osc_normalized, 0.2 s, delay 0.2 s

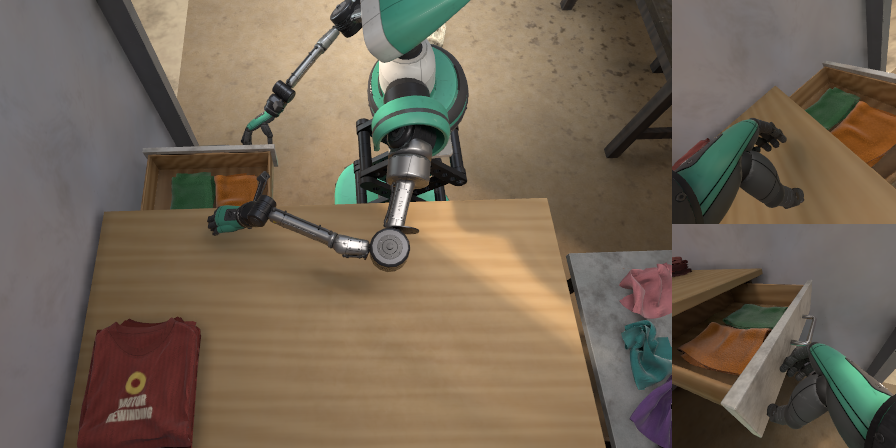R 501 -41 710, -2 64 -77, 100 4 1, 51, tips 15 14 125, 20 79 125, 4 80 125, -13 80 122, -28 82 110. L 535 330 906, 4 -9 -99, -98 18 -6, 72, tips 15 -3 124, 21 -91 125, 4 -91 125, -12 -91 122, -28 -92 108. Base. Camera 263 896 2176, -2 -40 -92, -100 4 0

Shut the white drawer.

[0.005, 0.122, 0.005, 0.000, 0.000, 0.000, -0.11, 0.000, 0.000, 0.000, 0.006, 0.006, 0.002, 0.000, 0.000, 0.000, 0.000, 0.000, 0.000, 0.000, 0.000, 0.000, 0.000, 0.000, 0.000, 0.000, 0.000, 0.000, -0.51, 0.000, 0.000, 0.000, 0.000, 0.000, 0.000, 0.000, 0.000, 0.000, 0.000, 0.000, 0.000, 0.000, 0.000, 0.000, 0.000, 0.000, 0.000]
